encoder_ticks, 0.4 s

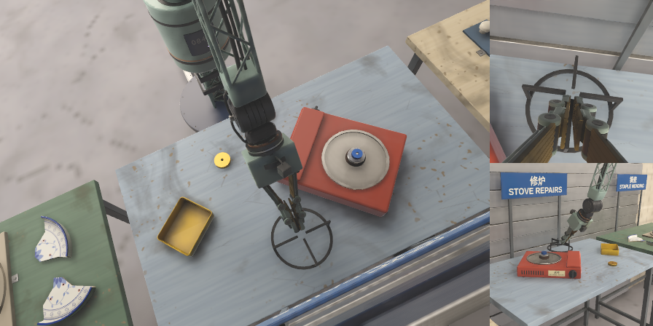R joints 1 47 113 -1 -21 1, 964 -11 105, 66 0 -75, -1 -100 -1, 5. Torso joints 149. Camera 1117 -103 943, -41 4 -91, 40 91 -14
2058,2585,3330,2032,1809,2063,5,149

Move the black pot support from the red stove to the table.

2059,2627,3327,2041,1762,2054,0,149
